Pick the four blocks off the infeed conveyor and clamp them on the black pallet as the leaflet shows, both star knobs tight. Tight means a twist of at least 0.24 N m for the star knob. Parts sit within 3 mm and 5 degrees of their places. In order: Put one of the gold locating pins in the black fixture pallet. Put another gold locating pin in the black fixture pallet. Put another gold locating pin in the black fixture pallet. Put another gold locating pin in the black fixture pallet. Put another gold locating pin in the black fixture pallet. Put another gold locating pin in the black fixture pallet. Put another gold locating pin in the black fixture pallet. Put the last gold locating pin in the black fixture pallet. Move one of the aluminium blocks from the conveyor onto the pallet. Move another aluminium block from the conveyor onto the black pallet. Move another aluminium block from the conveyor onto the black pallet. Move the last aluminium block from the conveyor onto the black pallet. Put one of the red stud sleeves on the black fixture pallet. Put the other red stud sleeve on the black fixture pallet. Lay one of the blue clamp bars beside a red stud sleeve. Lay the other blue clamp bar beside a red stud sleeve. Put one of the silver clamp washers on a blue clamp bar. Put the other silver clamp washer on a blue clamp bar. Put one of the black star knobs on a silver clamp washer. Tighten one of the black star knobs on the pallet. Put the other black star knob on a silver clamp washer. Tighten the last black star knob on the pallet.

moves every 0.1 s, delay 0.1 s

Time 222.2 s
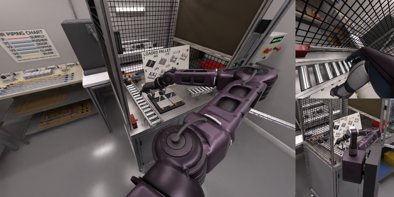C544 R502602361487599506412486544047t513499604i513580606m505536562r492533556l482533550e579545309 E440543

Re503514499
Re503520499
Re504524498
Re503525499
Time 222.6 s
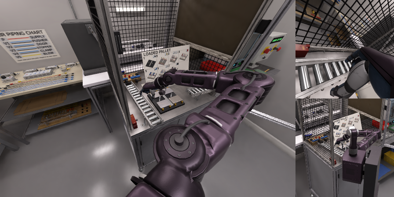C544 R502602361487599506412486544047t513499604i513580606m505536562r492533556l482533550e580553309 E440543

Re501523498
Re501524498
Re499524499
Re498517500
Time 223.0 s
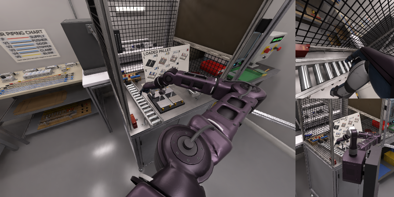C544 R502601361487599507412485544047t513499604i513580606m505536562r492533556l482533550e581560308 E440543

hold
hold
hold
R499499499 B501496503
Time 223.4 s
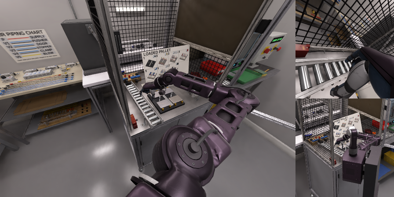C544 R502602361487599506412486544047t513499604i513580606m505536562r492533556l482533550e580565308 E440543

B505486510
B510474518
B514463525
B516457530
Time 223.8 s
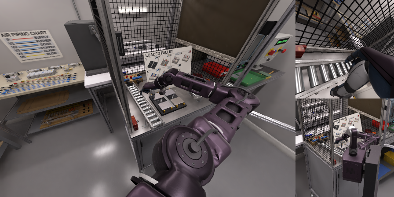C543 R502602362487599507412485544047t513499604i513580606m505536562r492533556l482533550e580565313 E440543

B517455531
B516459529
B513467524
B508477516
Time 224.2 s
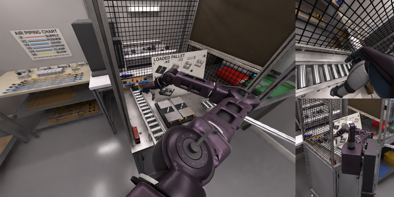C544 R501602360487599506412486544047t513499604i513580606m505536562r492533556l482533550e580565307 E440543

B503490507
hold
hold
hold
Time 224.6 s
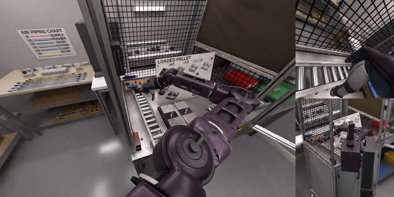C544 R501602360487599507411486544047t513499604i513580606m505536562r492533556l482533550e580565308 E440543

hold
hold
hold
hold
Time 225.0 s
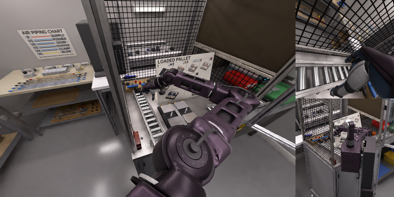C544 R502602361487599506412486544047t513499604i513580606m505536562r492533556l482533550e580565307 E440543

R493499509500505500500t500505500i500497500
R488500522500510500500t500512500i500489500
R483500532500514499500t500512500
R480500537500516499500t500511500i500490500
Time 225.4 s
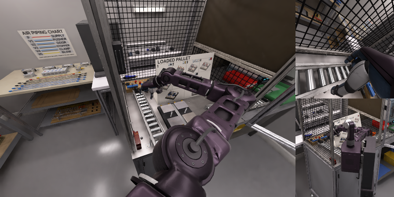C544 R499602366487599507415486551040t513503604i513576606m505536562r492533556l482533550e578564312 E440543

R479499539500518500500t500510500i500490500
R479499541501519500500t500509500i500490500
R480499541501518500500t500502500i500496499r500500499
R480500542501518500500t500501500i500496500r500501500
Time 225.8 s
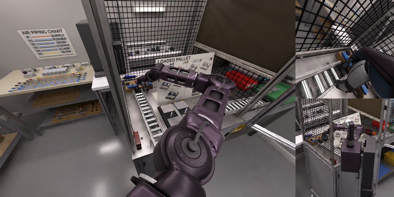C544 R492602383490599509431487571020t513517605i513562606m505536562r492533556l482533550e567560324 E440543

R481500543501519500500i500496500
R483500543501519500500t500506499i500492499m500500499r500500499l500500499
R487501538501519500500t500503499i500497499m500501500r500499500l500499500
R491502530501518500500t500502500i500502500
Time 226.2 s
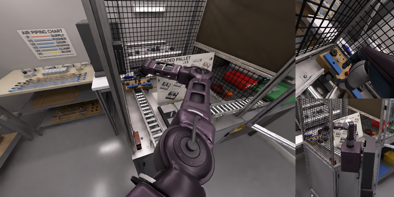C544 R485602402493599511452487587015t513518604i513557605m505536562r492534555l482533550e552557334 E440543

R495503523501518501500m500500501l500500501
R498503517500519501500r500501500
R500504512500519501500
R501503509500518502500
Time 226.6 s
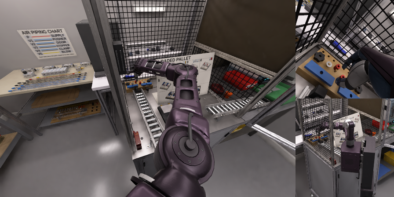C544 R483604413495599513478487597014t513520604i513558605m505537563r492533556l482533550e540557339 E440543

R503503506500518502500
R504504504500518502500
R504504503500518502500
R504504502500518502500
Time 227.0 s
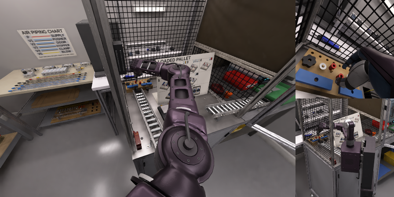C544 R484606417495599513509487599014t513520604i513558605m505536563r492534556l482533551e533557341 E440543

R505504502500518502500
R505504502500518502500
R505504502499518502500
R504504502499517502500
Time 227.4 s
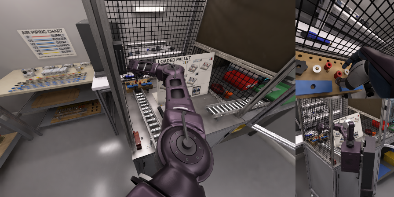C544 R486608418496599514536488593014t513520604i513558605m505536563r492534556l482533551e527558342 E440543

R504504502500517502500
R504504501500517502500e482496502
R503503501500513501500e484494501
R502501501500509501500
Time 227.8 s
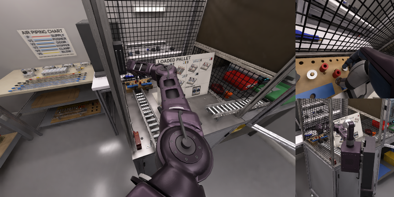C544 R488610420496599515558491581014t513520604i513558605m505536563r492534556l482533551e520557343 E440543

R502500499
hold
hold
hold
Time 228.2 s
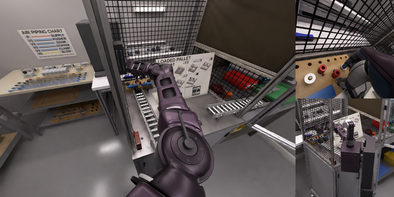C544 R489610420496599515563491577014t513520604i513558605m505536563r492534556l482533551e519557343 E440543

R500499499
R500500499500501500500
R500502500500504500500
R500503502500507500500
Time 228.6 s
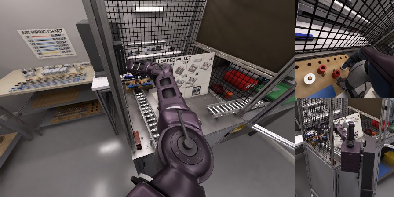C544 R489611420496599515565491576014t513520604i513558605m505536563r492534556l482533551e517557343 E440543

R501505503500510500500
R501507503500512500500
R501507502500511499500
R500507501500508499500
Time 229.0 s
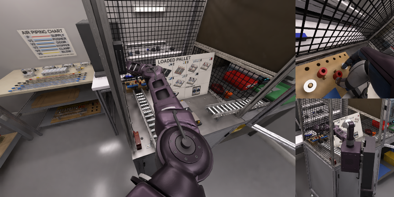C544 R489613422498599514575492566014t513520604i513558605m505536563r492534556l482533551e510560342 E440543

R500508500501504500500
R501508499
R501505498
hold
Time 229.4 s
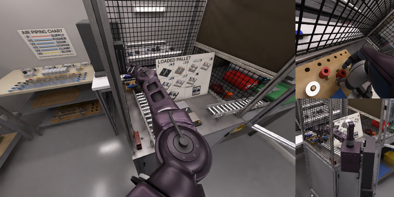C544 R489617423499599515578491562014t513520604i513558605m505536563r492534556l482533551e504563341 E440543

R500499498500500500500
hold
hold
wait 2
R501498497
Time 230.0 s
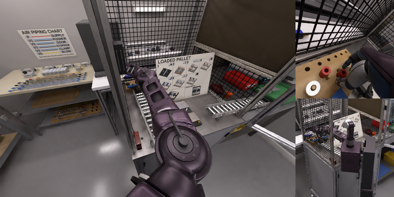C544 R489617423499599515578491562014t513520604i513558605m505536563r492534556l482533551e503563341 E440543

hold
hold
R501499498
hold
hold
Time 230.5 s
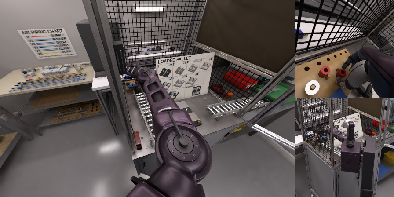C544 R490617422499599515578491562014t513520604i513558605m505536563r492534556l482533551e504563342 E440543

Rt500505500i500495500
hold
Rt500505500i500495500
Rt500504500i500495500
Rt500504500i500495500
